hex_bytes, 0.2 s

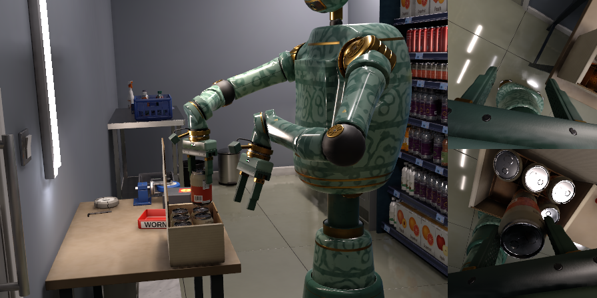R -85 382 1627, 0 100 -1, -69 0 72, 64. L 40 392 1382, -32 94 -12, -38 -1 92, 75. Base. Camera 1417, -1 18 98, 100 4 0

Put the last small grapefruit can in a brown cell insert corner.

9236958758088046D7829800800800800800800527800800800
